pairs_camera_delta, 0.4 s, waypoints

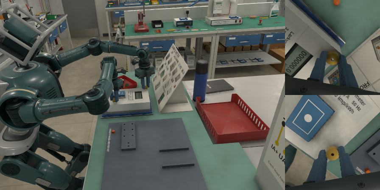R -153 20 1173, 5 86 51, 85 23 -47, 23. L 19 -54 1305, 6 86 51, 83 -32 46, 23. Base. Camera 710, -5 -86 -51

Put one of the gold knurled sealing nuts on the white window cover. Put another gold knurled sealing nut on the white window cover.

R: position x=+3 y=+0 z=+0 rotation rx=-0.3 ry=-0.1 rz=+0.1 grip=-23 | L: position x=+0 y=+0 z=+1 rotation rx=+0.1 ry=+0.0 rz=-0.2 grip=-23 | base forward=+0 left=+0 turn_left=+0.0
